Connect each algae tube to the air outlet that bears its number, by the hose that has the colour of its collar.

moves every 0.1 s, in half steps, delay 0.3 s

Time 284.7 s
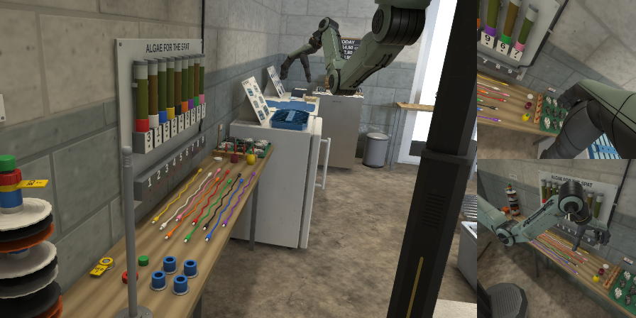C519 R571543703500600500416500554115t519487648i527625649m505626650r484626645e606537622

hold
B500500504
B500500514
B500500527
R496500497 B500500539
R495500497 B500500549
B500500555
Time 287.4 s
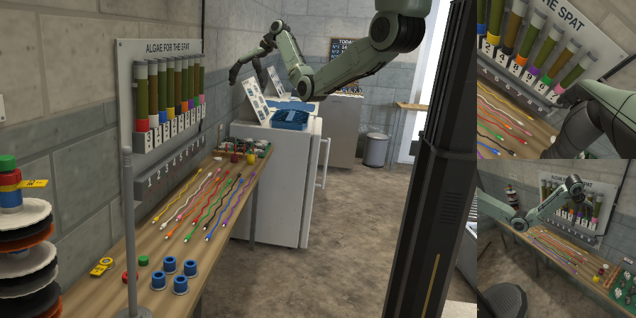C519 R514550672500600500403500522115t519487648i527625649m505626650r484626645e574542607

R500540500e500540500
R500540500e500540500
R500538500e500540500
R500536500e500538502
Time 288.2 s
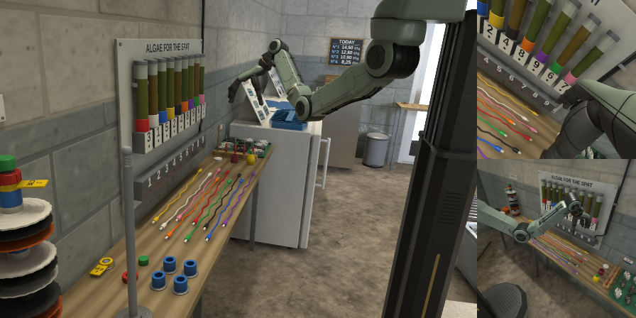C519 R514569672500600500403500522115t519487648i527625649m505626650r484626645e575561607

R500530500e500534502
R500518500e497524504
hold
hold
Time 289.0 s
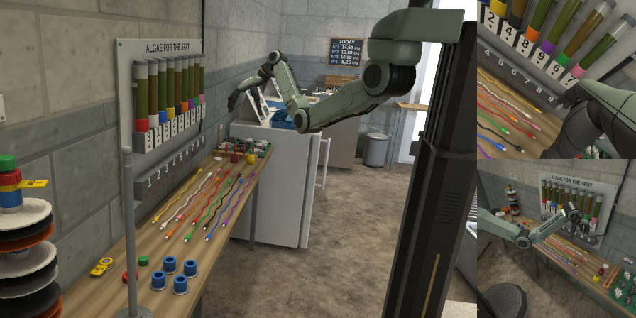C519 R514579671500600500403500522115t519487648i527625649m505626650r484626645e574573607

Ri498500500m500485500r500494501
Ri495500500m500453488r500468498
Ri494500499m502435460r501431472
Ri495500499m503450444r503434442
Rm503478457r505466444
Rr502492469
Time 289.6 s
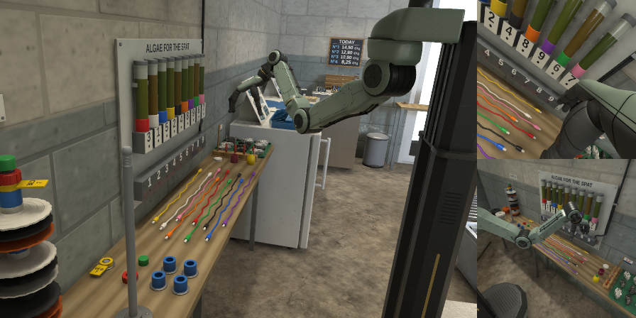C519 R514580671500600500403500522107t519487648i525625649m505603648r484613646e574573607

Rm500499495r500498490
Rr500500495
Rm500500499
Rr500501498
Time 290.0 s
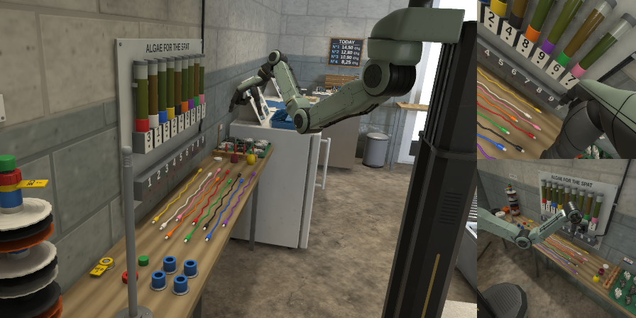C519 R514580671500600500403500522083t520487647i520625648m508553591r487549585e574573607

hold
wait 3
R499502496i500498501
R499514475493500503500t500504501i500489502
R498528451485502505500t500507501i500486501
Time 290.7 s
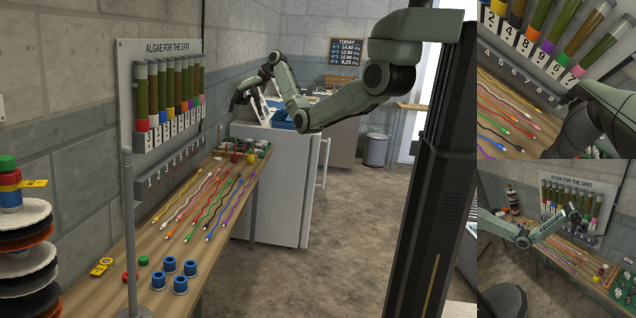C519 R514580671500600500403500522083t520487647i520625648m508553590r487549580e574573607

R496540432482502507500t500509501i500487501
R493548417482500507500t500510500i500490500
R492552411483500505500t500510500i500490498
R492550411483500505500t500510500i500489492
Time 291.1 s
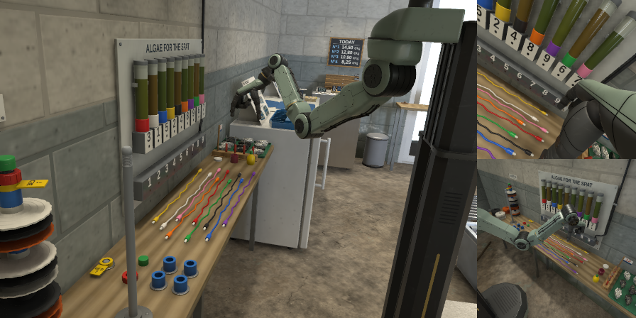C519 R514584664497600493403499523070t520493649i520612650m508553590r487549580e575577605

R492550411485500503500t500510500i501490487
R493550409487500501500t500510495i502491484
R491552408487500501500t501511488i502492489
R491550408489498502500t501510484i501492495
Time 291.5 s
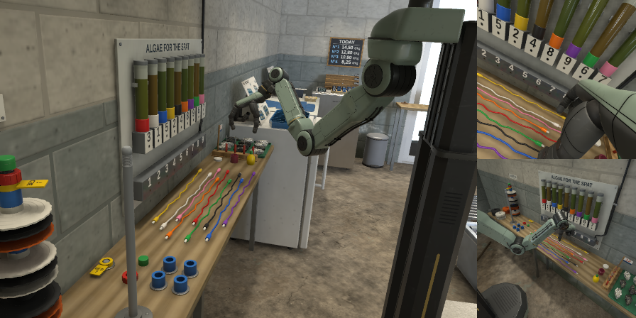C519 R512595644493598481403498524050t520506649i520596644m508553590r487549580e578591594

R491550408490498500500t501509485i500497498
R492550411490498500500t501509491i500496499
R490550410492498500500t501507498i500499500
R490550410492500500500t500503502i501494498m500500499r500500498
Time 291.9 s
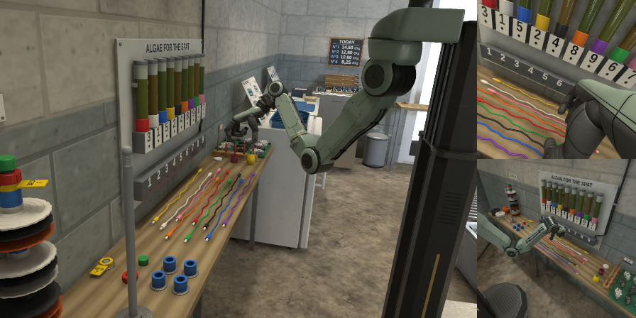C519 R510607621493596473403499524028t521522632i522585630m508553590r487549580e581606576

R493550409491500502500t500496499i500499500m499500500r499500500
R493550409489500502500t500498499i500500501m500500501r500500501
R492550411489498502500t501503498m500500501r500500501
R490552412489498502500
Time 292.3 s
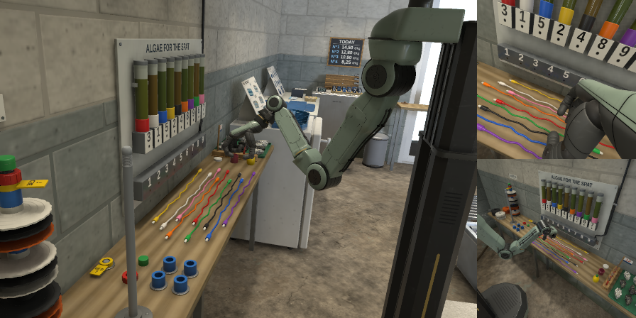C519 R508617603492594468403500523020t522528631i523581629m508553589r487549579e585612565

R490552410489500502500i500496499m500500499r500500499
R492552411489500504500t501510497i502489496m500500496r500500497
R492552411489500504500t500501500i500501500m500500499r500499500
R492554412489502504500m500500501r500500501
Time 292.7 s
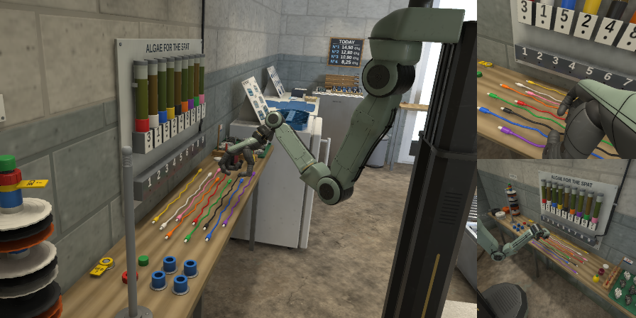C519 R506628583492592461403501523019t523529628i523582631m508553590r487549580e592619550

R489558418489502504500t499496502i499506502
R484560429489500504500m500500501
R481556455493500503500
R479548481
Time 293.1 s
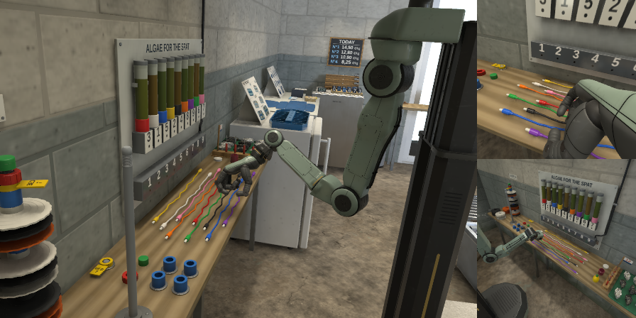C519 R504640562489588454403500523016t523532628i523581630m508552589r487548580e601622537

R484528497
hold
hold
hold
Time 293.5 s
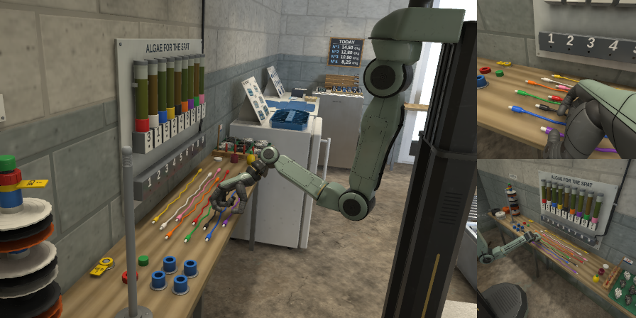C519 R499652554488586450403500523017t522531629i523582630m508552589r487548580e606623532

R502516498t500502500i500498500
R502532498498502500500t500505500i501495500
R503538496
R505536497i501495500
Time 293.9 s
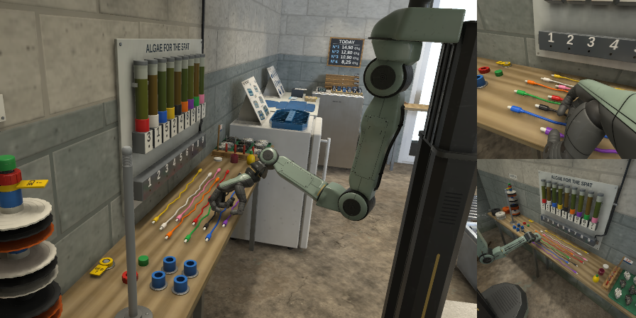C519 R499652554488586451403500523017t522531629i523582630m508552589r487549580e606623532

R502528498i500495500
R500518500t500501500i500495500
R500510502t500502500i500495500
R502508500t500503500i501495500
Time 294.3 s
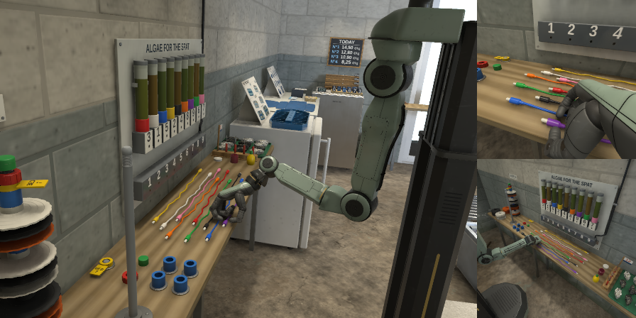C519 R500660553488586450403500524009t522536629i524576631m508552589r487549580e608623531

Rt500504500i501495500
Ri501495500
Rt500499499i500499499
Rt500504498i500495498m500500499r500500499
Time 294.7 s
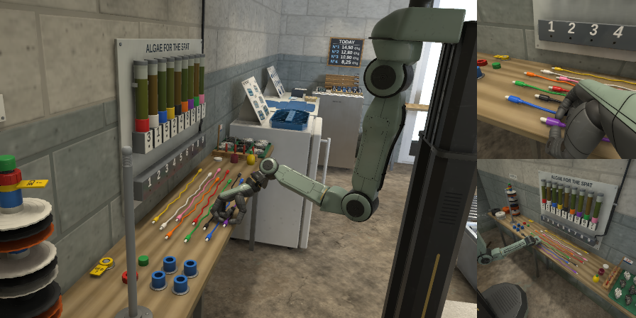C519 R500661553487586451403499524003t522539629i525570631m508552589r486548579e608623531

Rt501508496i501491495m500500496r500500497
Rt501511495i502489494r500500496
Ri502490495m500500496
Rm500500496r500500497
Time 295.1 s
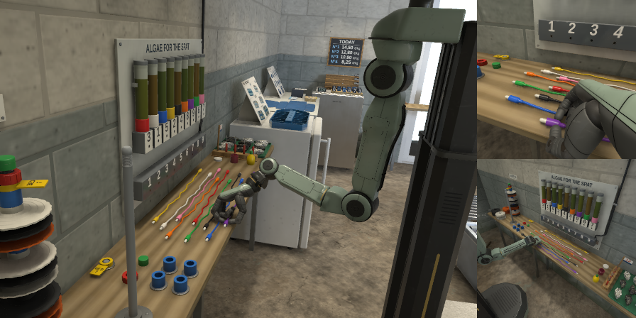C519 R500661553487586451403499524002t522539628i524568631m508552589r486548579e608623530

Rt501510496m500500496r500500497
Rm500500496r500501497
R502502498m500500496r500501497
R504484499m500500496r500501497
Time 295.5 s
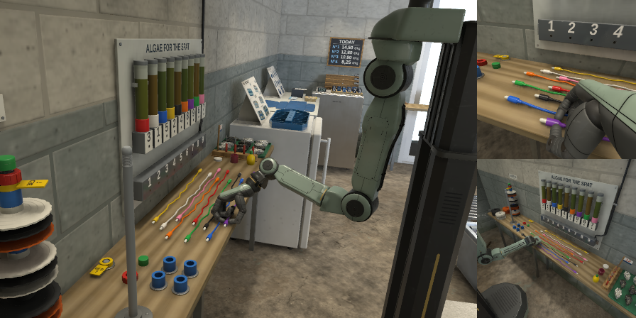C519 R500661554487586450403499524001t522540628i525567630m508553583r486549575e608623531

R506462499498500500500
R504446503500500502500t501511496i502490495m500501498r500501497
R498440510499500504500
R492426521496502507500
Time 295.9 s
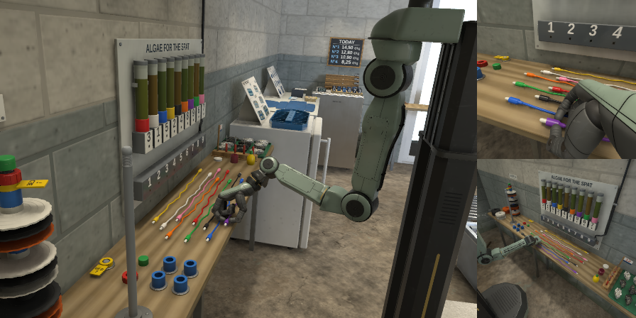C519 R500659553488586450403500524001t522540628i525567630m508553578r486550571e608623531

R486414528494502509500r500501499
R483406531496502511500
R483402533495504513500
R481402533496504511500
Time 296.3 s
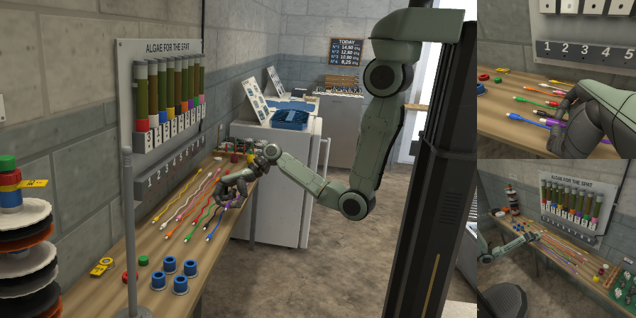C519 R499641557482584448403495525001t522541629i525568631m508554576r486551568e604623534

R479402530496504509500
R478402528496504509500
R476402528496504509500
R476402526496504507500
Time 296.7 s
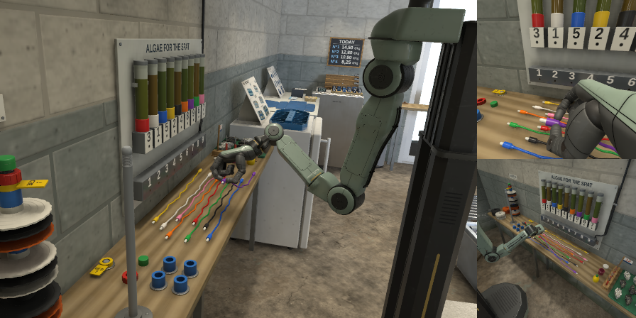C519 R494619564473580447405487529001t522541629i525568631m508554576r486551568e596621541

R475402523496504507500
R471402523496504507500
R471402523497504505500
R471402521497506504500
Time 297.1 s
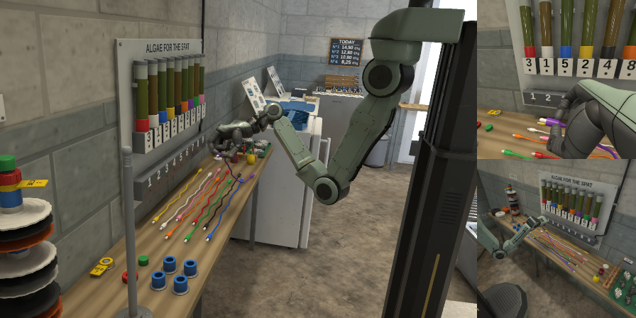C519 R489600569467577446407483532001t522541629i525568631m508554576r486551568e588618549

R469402520499506506500
R470400518499504506500
R470402518497504504500
R469402520497506504500
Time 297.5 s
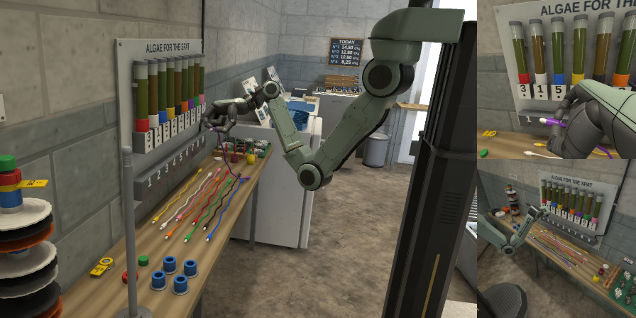C519 R482575575461575446409479536001t522541629i525568631m508554576r486551568e572608563

R469400520499506504500
R470400518499506504500
R470402518497506505500
R468404524497508505500
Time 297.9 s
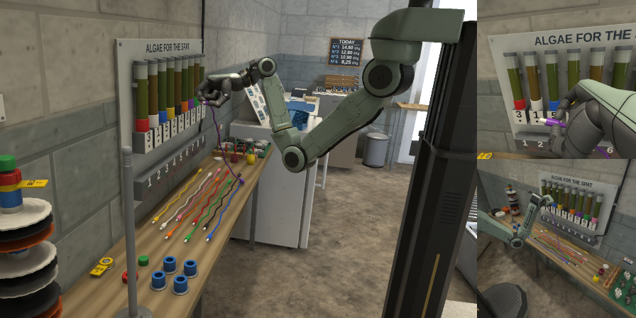C519 R476556579458573446411478539001t522541629i525568631m508554576r486551568e562599571

R469410530499512506500
R472440545501522506500
R478480557500530508500
R490532557501532506500
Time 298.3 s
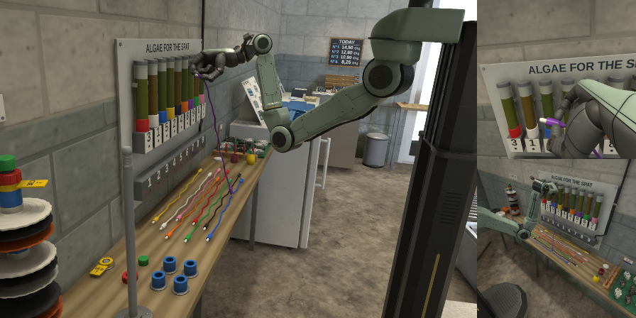C519 R468534584453570447414476544001t522541629i525568631m508554576r486551568e551584580

R503576554503532505500
R511596545503528505500
R515600538503526505500
R515600536504524503500
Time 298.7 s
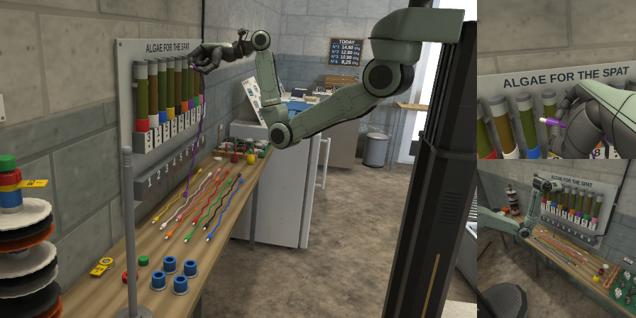C519 R464534596440568458426473561001t522541629i525568631m508554576r486551568e549581582

R513602535502524500500
R515600538502524500500
R514596540504524501500
R515594544504524499500
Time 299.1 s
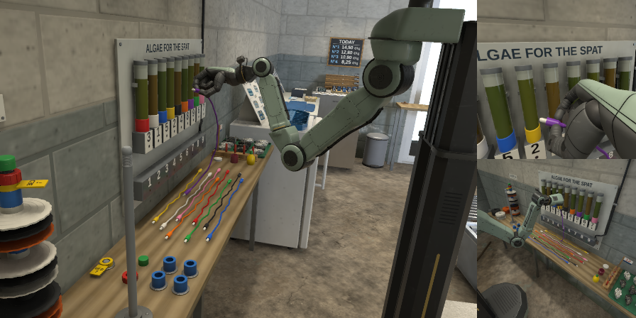C519 R467555606432567472440469574001t522541629i525568631m508554576r486551568e561598572

R516592548502524498500
R517588555502524498500
R516584559505524497500
R518578563506524493500
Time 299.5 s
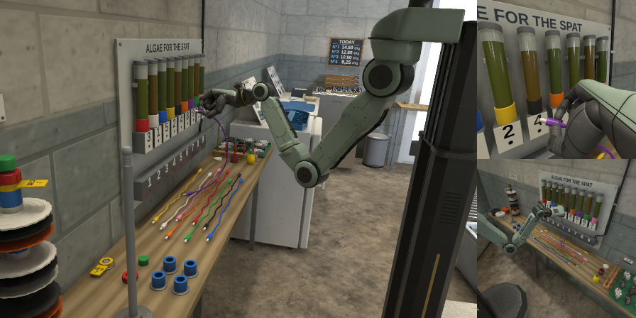C519 R470576616428568486453468582001t522541629i525568631m508554576r486551568e573609562

R519574567504524493500
R520570572504524493500
R519566575504524491500
R520560580504522489500
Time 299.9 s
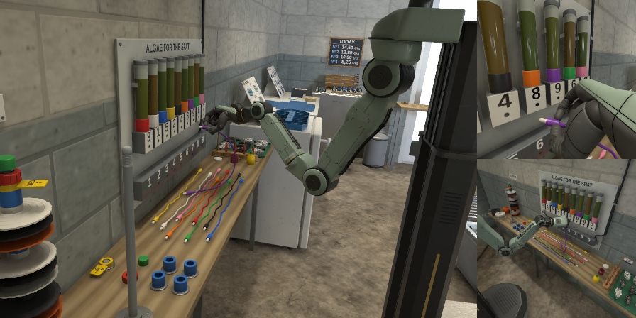C519 R474597632429571502469467589001t522541629i525568631m508554576r486551568e581614556

R519556584505522487500
R519552586503522486500
R519552586502524488500
R515550585504526489500
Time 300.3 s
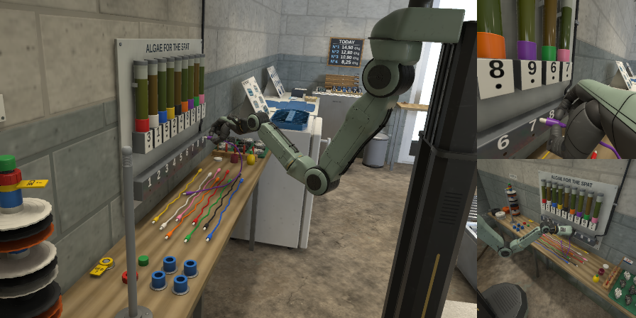C519 R479609647436575513480467592001t522541629i525568631m508554576r486551568e581614558

R510550580504530489500
R503538564502530492500
R496526548501528496500
R493518535503526496500
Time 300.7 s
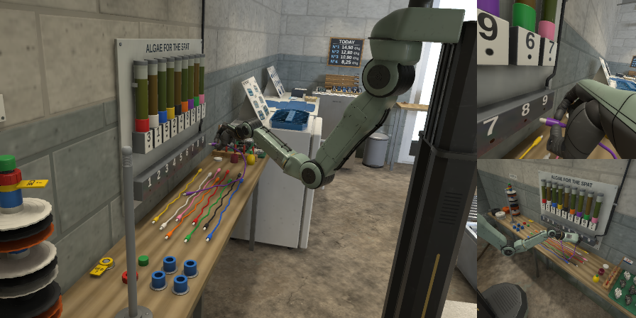C519 R483623669448581527496466594001t522541629i525568631m508554576r486551568e576609565

R488514528501524496500
R487510524500522498500
R487508522500522500500
R488508518500520500500
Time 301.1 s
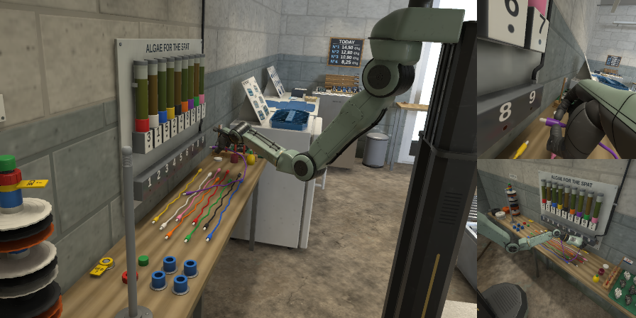C519 R483628677455582536511465593001t522541629i525568631m508554576r486551568e571606568

R491504514500516498500
R494504509500510498500
R495500503500506500500
R498500500500504500500
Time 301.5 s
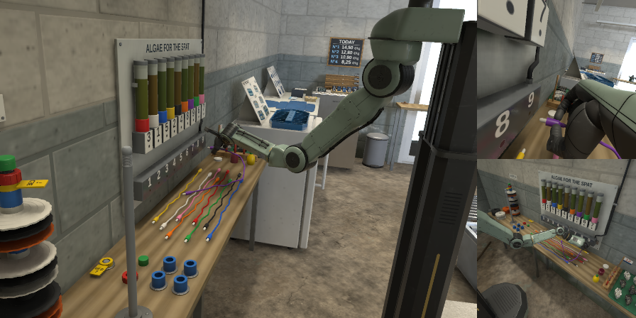C519 R480630682461582542525465590001t522541629i525568631m508554576r486551568e563600572

R500500500
hold
hold
R494496501503500505500
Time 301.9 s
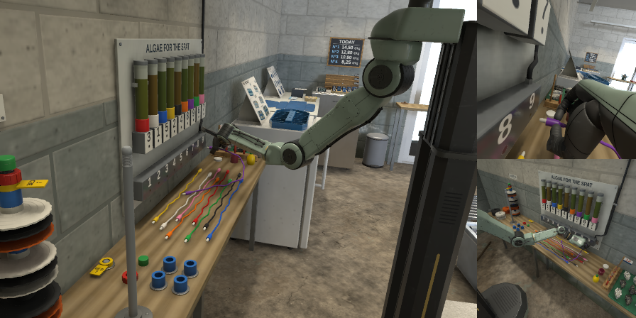C519 R480631683464582544529465589001t522541629i525568631m508554576r486551568e560597573

R485494501504498511500
R480496500504498511500
R477496501503500507500t502511495
R477496503501500504500
R483498503
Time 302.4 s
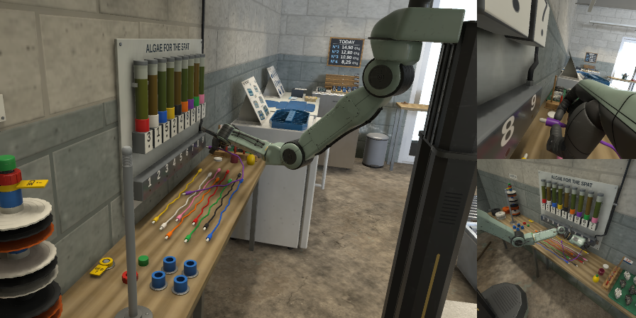C519 R478630683460580545530465589001t522541629i525568631m508554576r486551568e560597573

R492500500
hold
hold
hold
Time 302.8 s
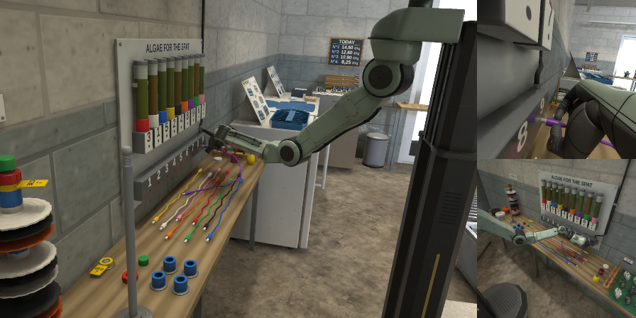C519 R474629684457578546531465588001t522541629i525568631m508554576r486551568e558594574

R492496498t504517491i503484491r500500501
R488494498t505525485i504477484
R484496499
R481496502502502502500t506526484i506476483r500500499
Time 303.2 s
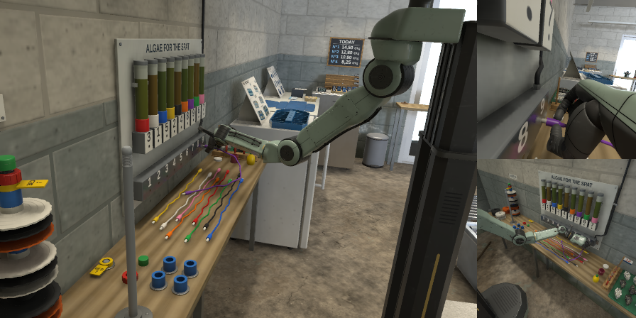C519 R474629684457578546531465588001t521541629i525568631m508554576r486551568e558594574

R481496502t505526485
R479496502502502502500
R475496503
R471496500
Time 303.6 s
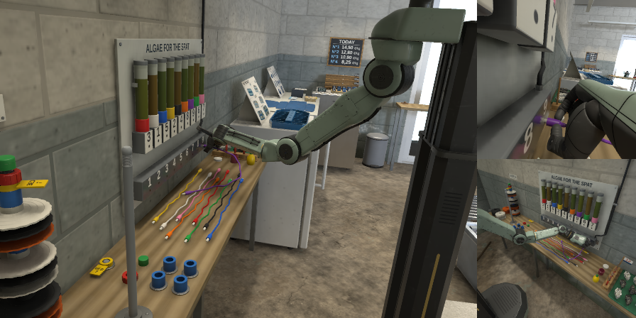C519 R472629684457577547532465588000t521541628i524568631m508554576r486551568e556593575

hold
hold
hold
R475496501
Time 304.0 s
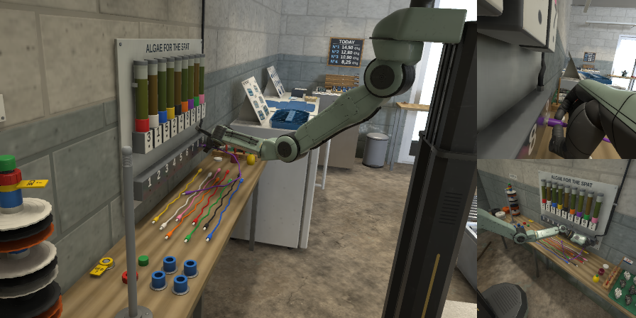C519 R471629684457577548533464587000t518542628i524568631m508554576r486551567e554591575

R471494502
hold
hold
hold
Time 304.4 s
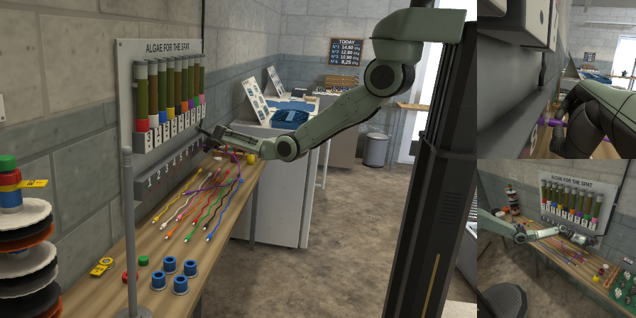C519 R471629684457577548533464587000t518542628i524568631m508554576r486551567e554591575

R477496501
R475496503
hold
hold
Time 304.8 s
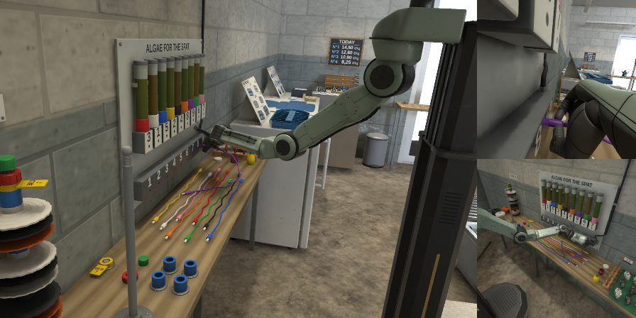C519 R470629684457577548533464587000t517542628i524568631m508554576r486551567e553590576

R485498501
R496498499
R502498500500500500500
R504500499
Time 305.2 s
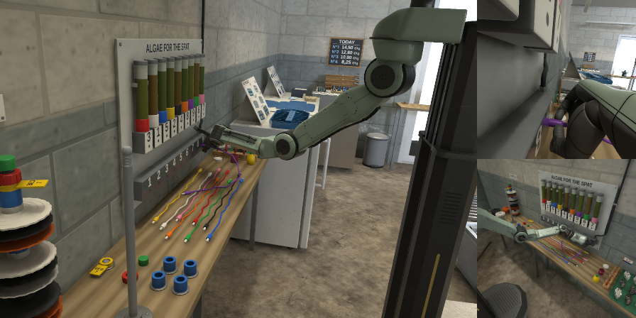C519 R470629684457577548534465587000t517542628i524568631m508554576r486551567e553590576

hold
hold
hold
R500498498
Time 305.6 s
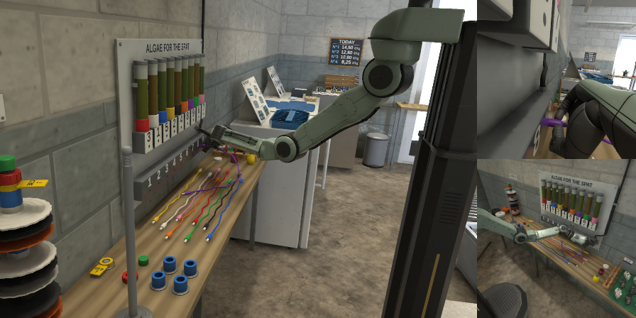C519 R470629684457577548533464587000t519542628i524568631m508554576r486551567e555591575

Rt503513493i503486492
R500498500t499500500i500499500
R498498500t500499500i499500500
R498500500i499501500
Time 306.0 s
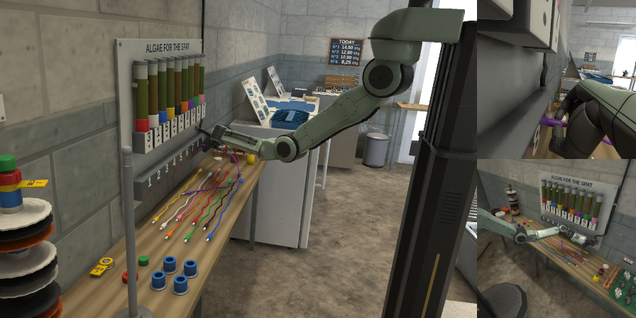C519 R470629684457577547533464587000t519542628i524568631m508554576r486551567e555591575

R507496495500496500500t501500500i500501500
R521482488500488500500t501499500i500501500
R530474482500484500500t500495500i499505499m500500501r500500501
R531474470498480500500t502492501i499509499m500499506r500498506
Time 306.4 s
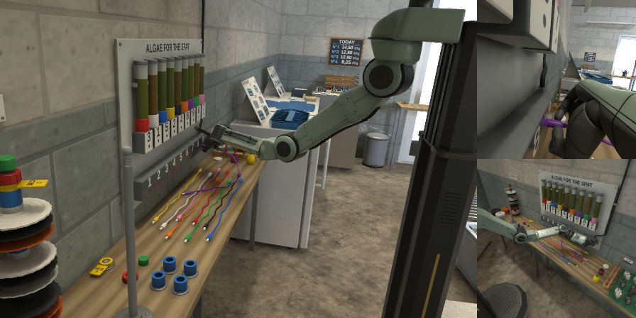C519 R470628684457577547533464587002t518540629i524570632m508554576r486551567e554591575

R527482457494478499500t502490501i499511499m500500507r501497508
R517500438488474498500t502494500m500500507r500498508
R507516420484470499500t502498499m500500507r500499506
R500528410482468498500
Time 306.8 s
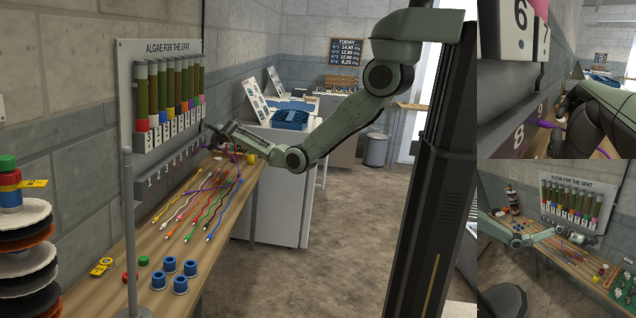C519 R476623678451577540521466591012t520534629i523577631m508553580r486550571e563600571

R495538407482468500500m500500503r500500502
R491544408482470500500m500500502
R486548409482472500500
R482546408484472499500
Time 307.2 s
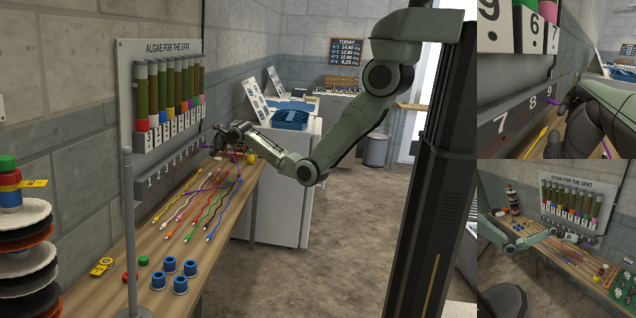C519 R477627659446582520500476597018t522530629i523582631m508553588r486548579e573609563

R478546408484472499500
R472540408484470497500
R463538411487468493500
R450536418490468490500
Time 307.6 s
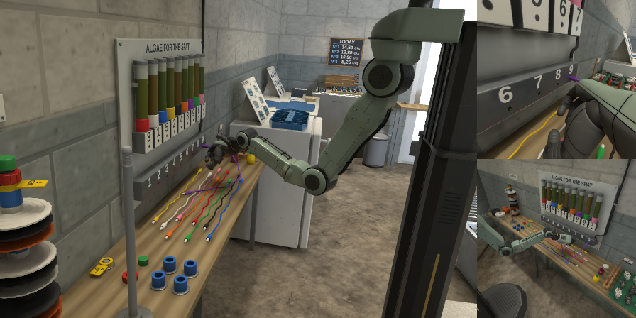C519 R474637638444583498479488597018t522530629i523582631m508553590r486548579e579614557

R443538433492472490500
R447538460495480493500
R460538486
R480522498498498500500
